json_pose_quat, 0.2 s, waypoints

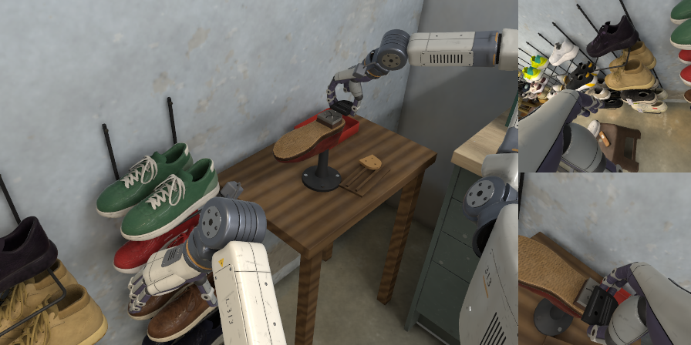R 344 -655 264, 3 -2 -100, 77 -63 4, 50, tips 15 15 125, 24 79 125, 6 79 125, -10 43 55, -22 42 51. L 625 5 267, 0 0 -100, -100 0 0, 96, tips 15 12 123, 21 -106 124, 4 -106 125, -13 -107 122, -28 -104 102. Base. Camera 424 472 917, 10 -78 -62, -99 -13 -1
{"right": {"position": [0.344, -0.655, 0.264], "rotation": [0.017, 0.903, 0.429, 0.008], "gripper": 0.050, "thumb": [0.015, 0.015, 0.125], "index": [0.024, 0.079, 0.125], "middle": [0.006, 0.079, 0.125], "ring": [-0.010, 0.043, 0.055], "little": [-0.022, 0.042, 0.051]}, "left": {"position": [0.625, 0.005, 0.267], "rotation": [0.001, 0.707, -0.707, -0.001], "gripper": 0.096, "thumb": [0.015, 0.012, 0.123], "index": [0.021, -0.106, 0.124], "middle": [0.004, -0.106, 0.125], "ring": [-0.013, -0.107, 0.122], "little": [-0.028, -0.104, 0.102]}, "base": [0.000, 0.000, 0.000]}

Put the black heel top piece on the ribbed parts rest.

{"right": {"position": [0.300, -0.632, 0.247], "rotation": [0.019, 0.899, 0.436, 0.014], "gripper": 0.035, "thumb": [0.017, 0.046, 0.117], "index": [0.022, 0.063, 0.122], "middle": [0.006, 0.063, 0.121]}, "left": {"rotation": [0.000, 0.707, -0.707, 0.000]}}
